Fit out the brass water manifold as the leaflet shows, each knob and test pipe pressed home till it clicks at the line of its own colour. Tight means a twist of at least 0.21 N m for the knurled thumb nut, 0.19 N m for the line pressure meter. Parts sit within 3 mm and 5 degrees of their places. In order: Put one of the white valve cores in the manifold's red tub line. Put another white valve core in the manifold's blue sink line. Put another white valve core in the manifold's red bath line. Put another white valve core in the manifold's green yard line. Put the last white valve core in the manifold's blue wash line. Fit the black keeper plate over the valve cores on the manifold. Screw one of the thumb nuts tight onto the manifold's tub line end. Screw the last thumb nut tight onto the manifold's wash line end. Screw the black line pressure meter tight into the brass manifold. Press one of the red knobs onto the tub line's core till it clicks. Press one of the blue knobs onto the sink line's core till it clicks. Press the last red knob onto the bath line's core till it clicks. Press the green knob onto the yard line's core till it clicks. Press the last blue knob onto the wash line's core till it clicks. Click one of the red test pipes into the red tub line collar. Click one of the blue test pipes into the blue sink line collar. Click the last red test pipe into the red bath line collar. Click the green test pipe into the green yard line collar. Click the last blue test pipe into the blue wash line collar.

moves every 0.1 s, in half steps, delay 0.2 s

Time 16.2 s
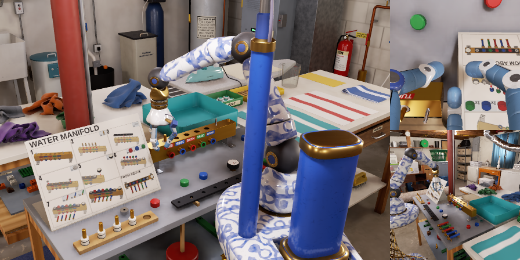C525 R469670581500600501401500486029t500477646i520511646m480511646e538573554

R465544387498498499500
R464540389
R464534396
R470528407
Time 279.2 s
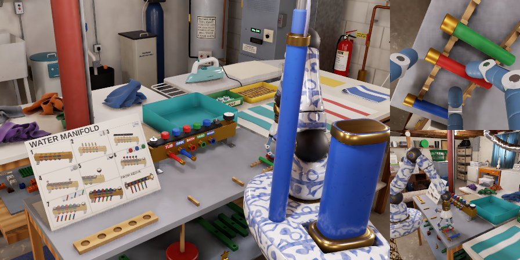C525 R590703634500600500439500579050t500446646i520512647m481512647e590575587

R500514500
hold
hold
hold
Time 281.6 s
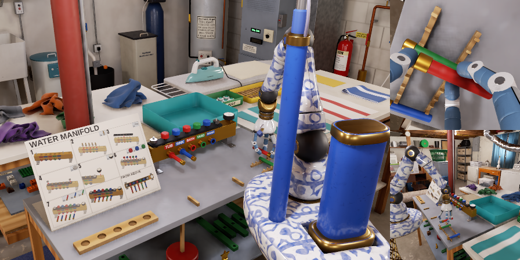C525 R574698632500600501439499580038t500446647i513503649m487503649e583572581

R369502478
R375506479499498502500
R383506479
R395504482
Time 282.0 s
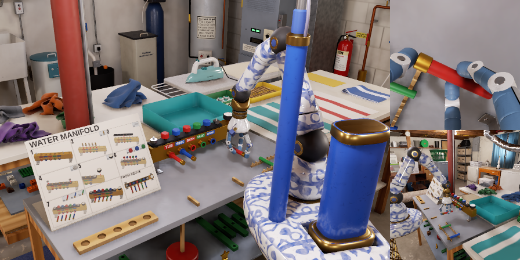C525 R543696627500600500439500580038t500446647i513503649m487503649e572573578

R407502485499500502500
R422500488
R434500491
R450502496
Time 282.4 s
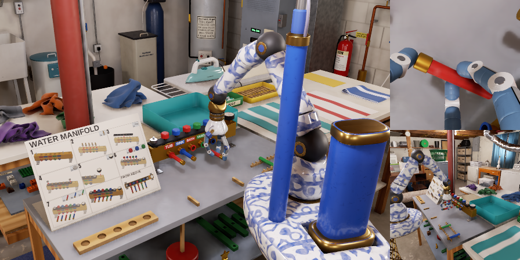C525 R523696624500600500439500579038t500446647i513503649m487503649e561577579

R466504502
R483502504
R494502501
hold
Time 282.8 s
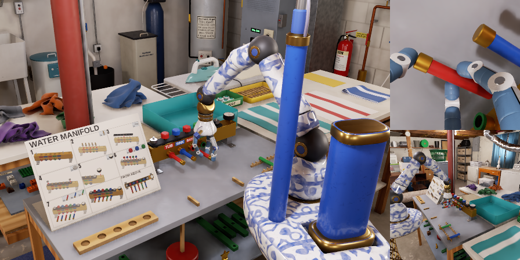C525 R512697623500600499439500579038t500446647i513503649m487503649e556580580

hold
hold
R500498504
R497498508
R495498511
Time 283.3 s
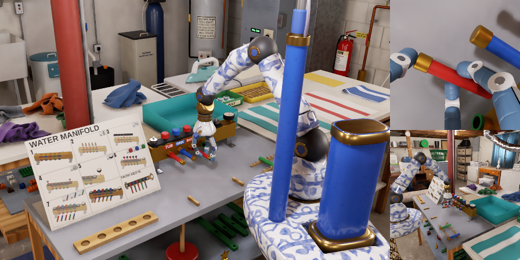C525 R511697623500600500439500579038t500446647i513503649m487503649e555581580

R494500510
R495500508
R495500508
R495498508
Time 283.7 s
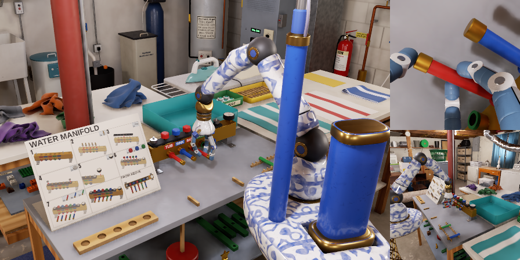C525 R510697625500600499439500579038t500446647i513503649m487503649e555582581

R492500509
R492500509
R492500509
R494498510
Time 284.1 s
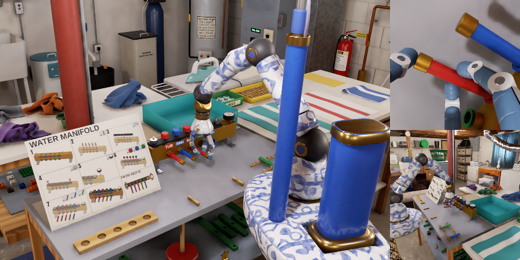C525 R509697627500600500439500579038t500446647i513503649m487503649e554583582

R494498510
R494500510
R493500507
R492498509
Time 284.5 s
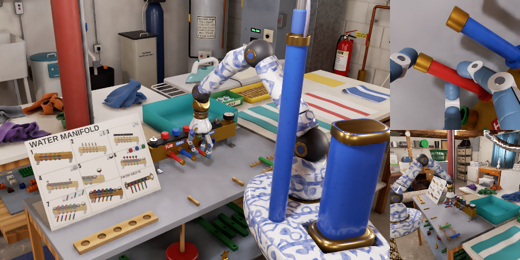C525 R507697629500600499439500579038t500446647i513503649m487503649e553584583

R494498510
R494500510
R492498509
R491498511t500502499
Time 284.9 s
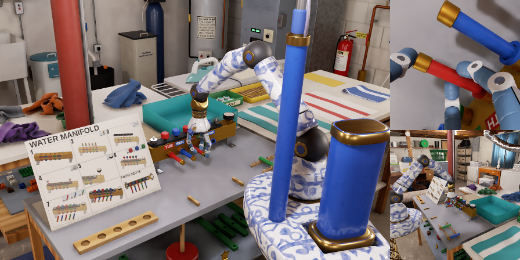C525 R506697631500600499439501579038t500445647i514502649m487502649e552586584

R489498514t500504498i484501494m516501494
R489498517t500507498
R486498517t500512499i484504495m516504495
R485498519t500517499
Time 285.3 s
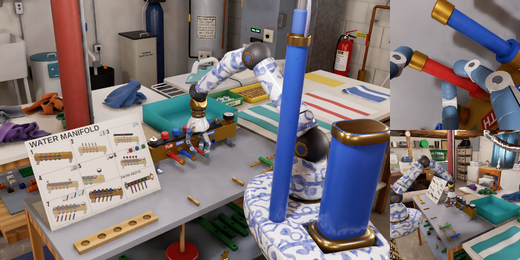C525 R505697632500600499439501579041t500441646i513499648m487499648e551587585

R500498500502500501500t500522500i484503494m516503494
hold
R498500503
hold
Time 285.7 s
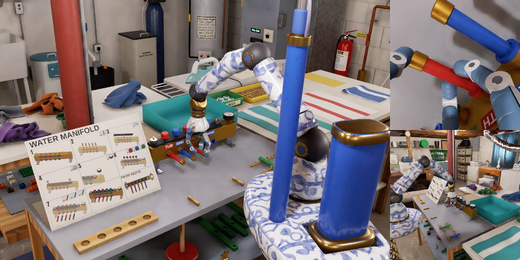C525 R505697631500600499439501579038t500444646i513501649m487501648e551587585

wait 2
R505496496502500501500
R513496484
R511498486
hold
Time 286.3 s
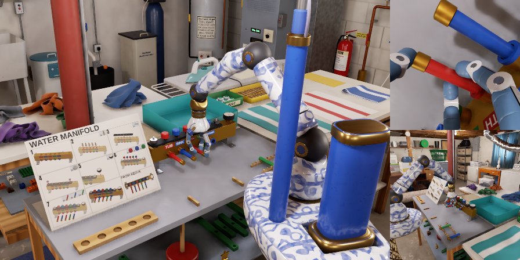C525 R506697631500600499439501579037t500447647i513503649m487503649e552586584

Rt500488500i484491492m516491492
Rt500482499
Rt500480498i504503500m496503500
Rt500497499i507506500m493506500
